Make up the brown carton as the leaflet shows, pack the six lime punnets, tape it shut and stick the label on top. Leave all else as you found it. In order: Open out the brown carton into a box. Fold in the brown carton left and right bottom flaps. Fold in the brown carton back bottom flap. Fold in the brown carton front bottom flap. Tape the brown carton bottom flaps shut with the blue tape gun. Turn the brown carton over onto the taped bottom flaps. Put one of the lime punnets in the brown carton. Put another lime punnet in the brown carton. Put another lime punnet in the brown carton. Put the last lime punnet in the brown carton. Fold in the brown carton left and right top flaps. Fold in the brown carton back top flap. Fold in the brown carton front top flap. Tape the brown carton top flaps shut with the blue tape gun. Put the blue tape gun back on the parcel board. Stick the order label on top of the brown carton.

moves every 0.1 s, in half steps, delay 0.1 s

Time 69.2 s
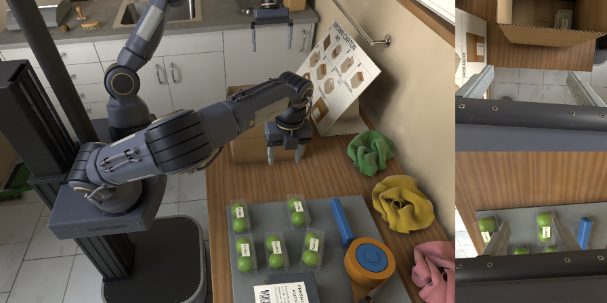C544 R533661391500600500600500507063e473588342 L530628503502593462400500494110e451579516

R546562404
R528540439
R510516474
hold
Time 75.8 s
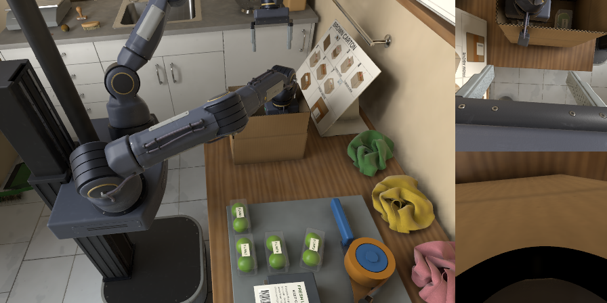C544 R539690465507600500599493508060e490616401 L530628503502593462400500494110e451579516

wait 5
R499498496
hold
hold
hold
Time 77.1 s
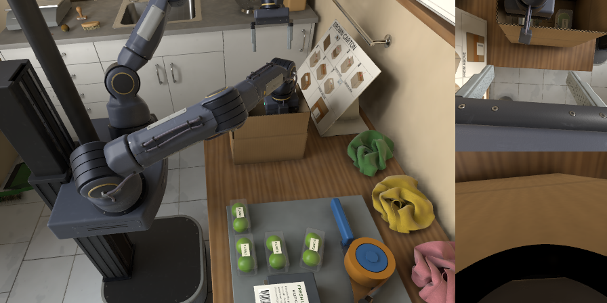C544 R537677464507600501599493508060e488607399 L530628503502593462400500494110e451579516

R481374479499500506500
R480376478499500506500e481456495
R479374473499500508500e482464499
R479384468499500508503
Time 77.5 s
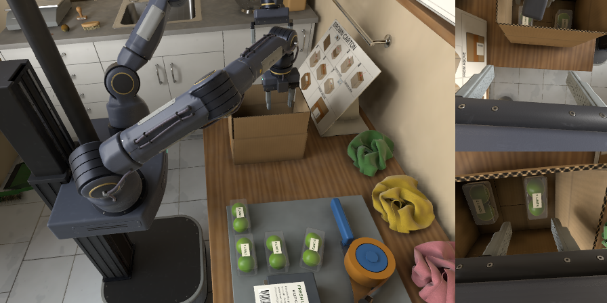C544 R533652460503600500600497508060e484597397 L530628503502593462400500494110e451579516

R487428439
R494478405
R499502383
R496504383
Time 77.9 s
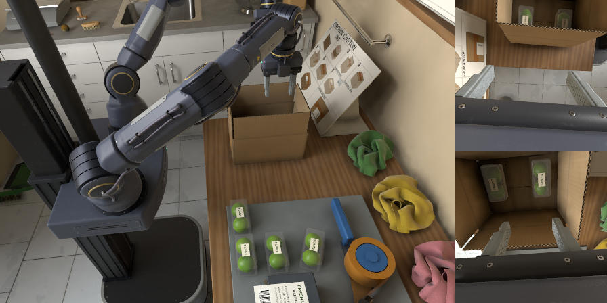C544 R531640446500600500600500508063e482589382 L530628503502593462400500494110e451579516

R497504384e487484400
R493508385e483488401
R472524394
R447542401
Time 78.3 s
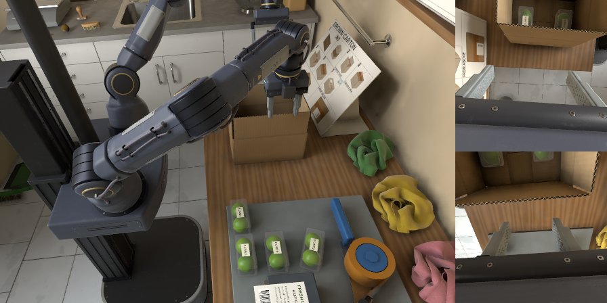C544 R531642423500600500600500508063e478584360 L530628503502593462400500494110e451579516

R435552406
R432554405
R432554405
R432554405e440484430
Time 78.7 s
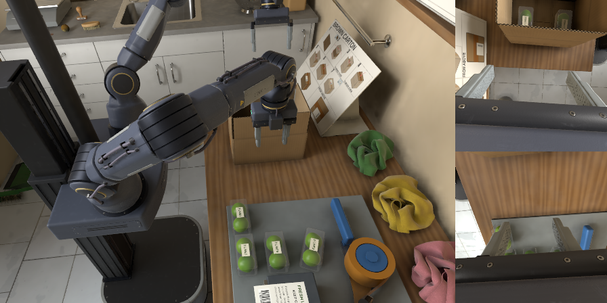C544 R518653403500600500600500508063e466579343 L530628503502593462400500494110e451579516

R434554407
R434554407
R434554407
R437550415
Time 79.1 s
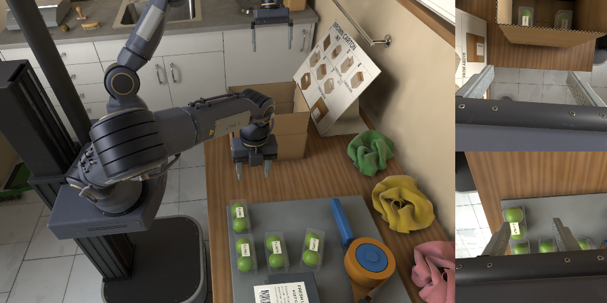C544 R505664384500600500600500508063e451575331 L530628502502593462400500494110e451579516

R459532446
R483512478
hold
hold
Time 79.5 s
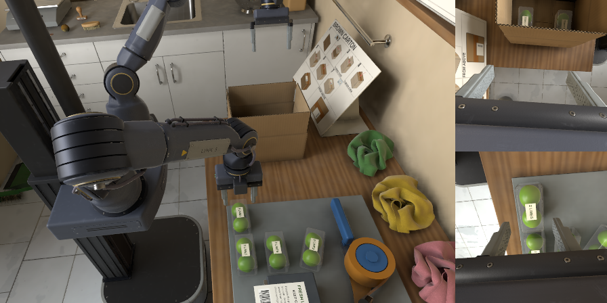C544 R498670374500600500600500508063e446573329 L530628502502593462400500494110e451579516

hold
hold
hold
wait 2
R497532502
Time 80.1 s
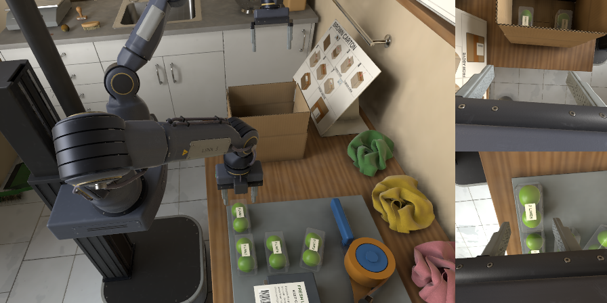C544 R498670375500600500600500508063e446573329 L530628502502593462400500494110e451579516

R497564505
R497574505
R497560502e538536490
R496552501
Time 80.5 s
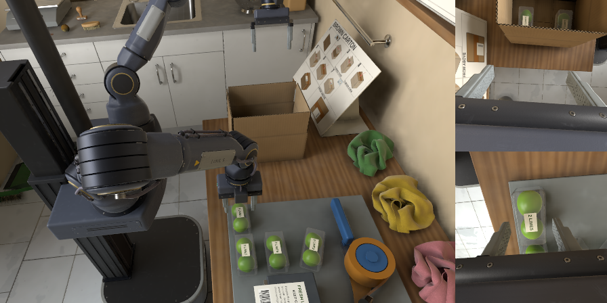C544 R498683375500600500600500508063e454580328 L531628502502593462400500494110e451579516

R497548500
R500528500
hold
R497498500
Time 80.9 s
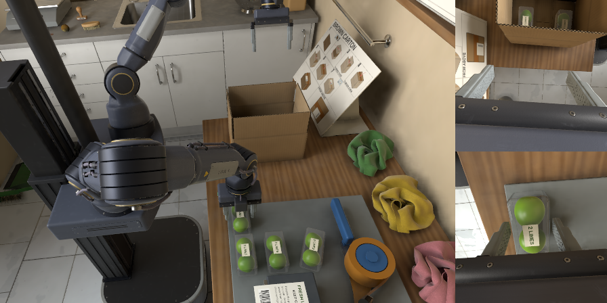C544 R498690375500600500600500508063e458584327 L530628502502593462400500494110e451579516

R497498500500500500483
hold
hold
hold
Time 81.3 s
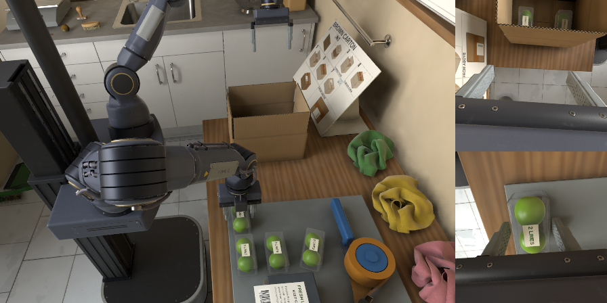C544 R498690375500600500600500508063e458584327 L530628502502593462400500494110e451579516

hold
hold
hold
hold
R497456500
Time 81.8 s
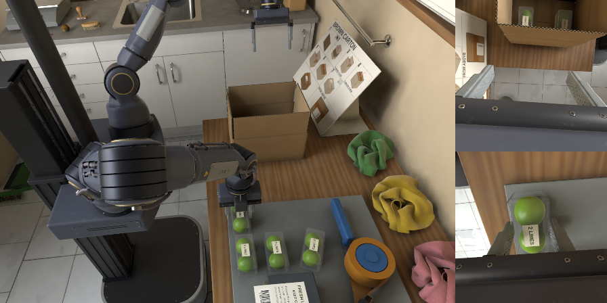C544 R498690375500600500600500508052e458584327 L530628502502593462400500494110e451579516

R499412498
R499386498
R499390506
R511398533e478474517
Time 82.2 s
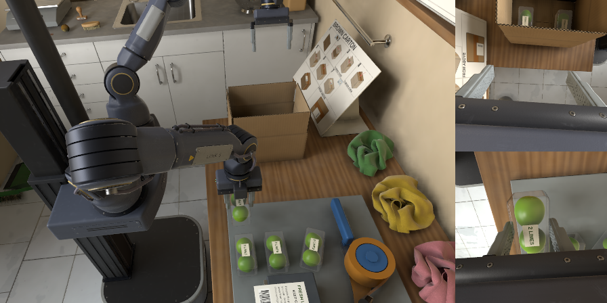C544 R498670375500600500600500508052e446573330 L530628502502593462400500494110e451579516

R524408563
R529416579
R530416583
R529414582
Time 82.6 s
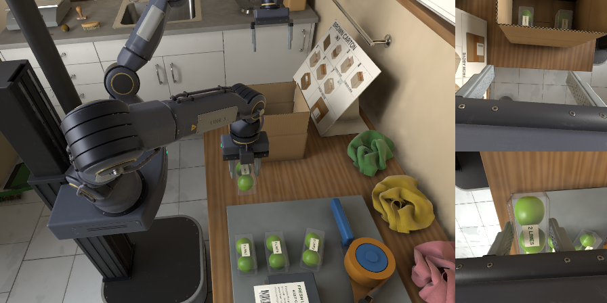C544 R503652390500600500600500508052e451572336 L531628502502593462400500494110e451579516

R529416579
R529422582
R527434586
R528454596e564522567
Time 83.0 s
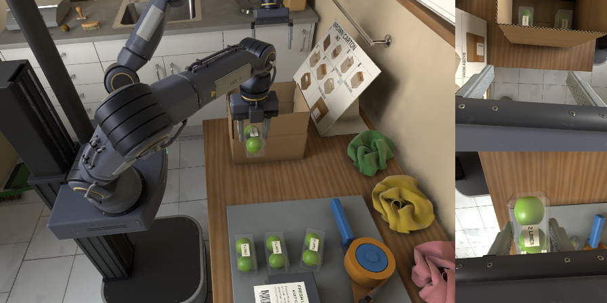C544 R510636407499600500600501508052e461573346 L530628502502593462400500494110e451579516

R528472603e567528577
R529488610e564530590
R526494613e556530599
R525498615e549534607
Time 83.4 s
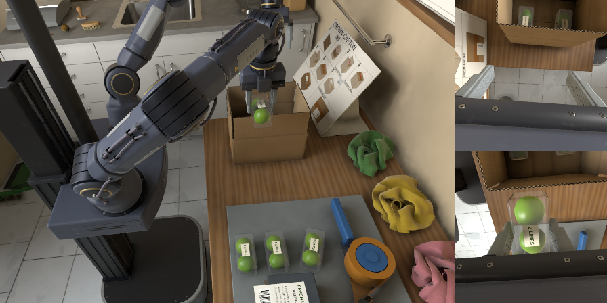C544 R516632430499600500600501508051e474579364 L531628503502593462400500494110e451579516

R525500615
R527500614
R525498608
R515498567
